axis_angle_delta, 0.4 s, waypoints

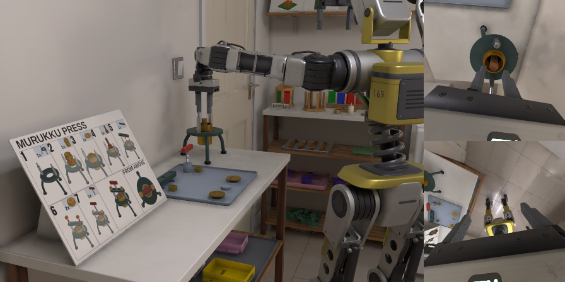R 401 -44 504, 0 0 -100, 0 -100 0, 110. L 541 420 191, 0 0 -100, 73 69 0, 36. Base. Camera -1138 888 486, 93 -28 -23, -29 -96 0

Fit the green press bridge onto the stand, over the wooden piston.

right position: 0.0 0.0 0.0
left position: -4.4 3.5 4.6; rotation: 0.02 -0.04 1.00 2.3
base: 0.0 0.0 0.0
